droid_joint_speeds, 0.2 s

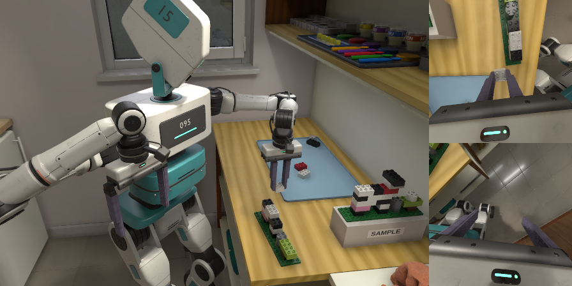R joints 106 73 -68 132 -60 113 -114, 278 -290 262, 0 0 -100, 0 -100 0, 128. L joints 77 54 -72 122 -92 101 29, 378 220 116, -1 1 -100, -61 -79 0, 30. Torso joints 334. Base. Camera 822 -655 775, -58 68 -45, 77 64 -2

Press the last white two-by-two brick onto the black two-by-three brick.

[0.00, 0.00, 0.00, -0.01, 0.00, 0.01, 0.00, 0.00, 0.19, -0.99, -0.14, -0.73, -0.11, 0.10, 0.25, 0.84, -0.002, 0.000, 0.000, 0.00]
